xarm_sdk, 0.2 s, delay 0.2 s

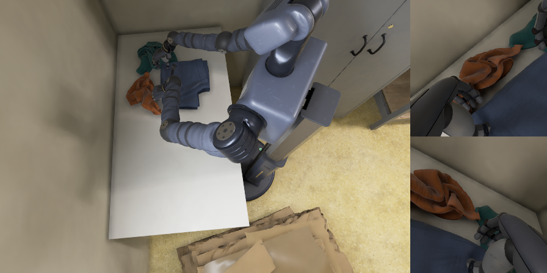R 681 -180 869, -10 10 -99, 92 39 -5, 36, tips 15 21 124, 21 72 125, 4 72 125, -13 72 122, -28 74 109. L 576 -18 870, 0 -13 -99, -92 -39 5, 36, tips 15 -22 124, 21 -72 125, 4 -72 125, -12 -73 122, -28 -75 109. Base. Camera 39 444 2025, 17 -28 -94, -89 -46 -2
right.set_servo_cartesian([681.0, -180.1, 869.5, -177.0, -7.2, 112.5])
right.set_gripper_position(317)
right.move_thumb(15.2, 21.4, 124.1)
right.move_index(20.8, 72.5, 125.3)
right.move_middle(4.0, 72.0, 125.1)
right.move_ring(-12.6, 72.2, 121.5)
right.move_little(-27.8, 74.4, 109.1)
left.set_servo_cartesian([576.5, -17.9, 869.9, 177.2, -7.0, -66.8])
left.set_gripper_position(316)
left.move_thumb(14.8, -21.6, 124.4)
left.move_index(21.0, -72.2, 125.5)
left.move_middle(4.1, -72.3, 125.2)
left.move_ring(-12.1, -72.6, 121.6)
left.move_little(-27.7, -74.6, 108.9)
base.move(0.0, 0.0, 0.0)

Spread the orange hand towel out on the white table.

right.set_servo_cartesian([679.7, -181.3, 898.4, -177.9, -6.7, 112.5])
right.set_gripper_position(319)
right.move_thumb(15.1, 21.5, 124.0)
right.move_index(20.8, 72.6, 125.4)
right.move_middle(4.0, 71.9, 125.1)
right.move_ring(-12.2, 72.0, 121.4)
right.move_little(-27.7, 74.5, 109.0)
left.set_servo_cartesian([574.4, -16.1, 898.0, 177.8, -6.2, -66.9])
left.move_thumb(14.7, -21.7, 124.4)
left.move_index(21.0, -72.4, 125.6)
left.move_middle(4.1, -72.2, 125.1)
left.move_ring(-12.0, -72.6, 121.5)
left.move_little(-27.6, -74.1, 108.8)
base.move(0.1, 0.0, 0.0)
